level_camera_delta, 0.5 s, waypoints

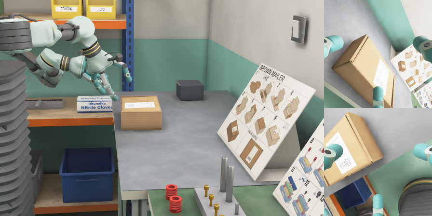R -156 362 1536, 44 86 26, -75 51 -43, 104, tips 0 -60 147, 52 30 147, -52 30 147. L -225 366 1841, 97 21 8, 21 -98 1, 103, tips 0 60 147, 52 -30 147, -52 -29 146. Base. Camera 1288, 1 27 96, 100 -2 0

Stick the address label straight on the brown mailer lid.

R500500499500500501499t500500500i500500500m499500500 L501501501500500500501t500500500i500500500m499499500 B500500500
